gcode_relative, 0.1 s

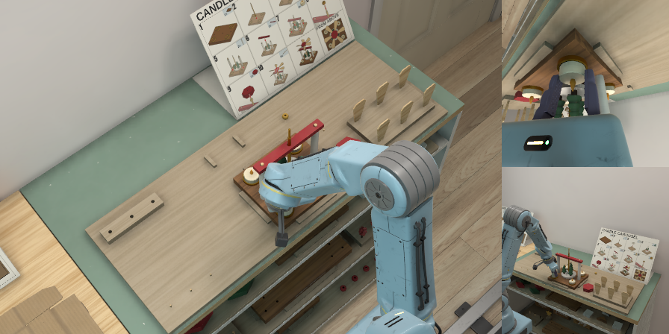R 465 -38 64, 26 -13 -96, 44 90 0, 36. Base. Camera -111 452 1400, 44 -32 -84, -65 -76 -5

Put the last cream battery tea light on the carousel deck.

G91 G1 X0.0 Y0.1 Z-2.5 A0.0 B0.0 C0.0 S26.2
